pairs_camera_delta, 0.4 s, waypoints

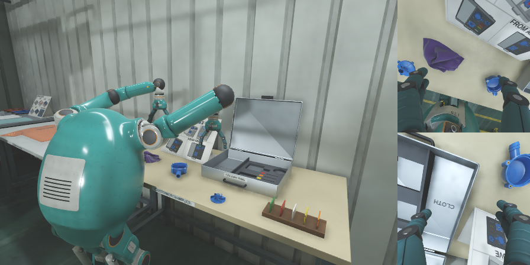R 78 73 1182, -1 98 21, -98 -5 20, 122, tips 0 -70 146, 12 69 147, -12 69 147. L -237 -57 1300, -1 97 25, 96 8 -27, 126, tips 0 75 145, 12 -74 147, -12 -74 147. Base. Camera 511, 1 -97 -25

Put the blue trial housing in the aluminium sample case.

R: position x=-87 y=+13 z=-11 rotation rx=-2.7 ry=-6.6 rz=-0.8 grip=-10 thumb thumb_x=+0 thumb_y=+3 thumb_z=+0 index index_x=+0 index_y=-3 index_z=+0 middle middle_x=+0 middle_y=-3 middle_z=+0 | L: position x=+0 y=+0 z=+0
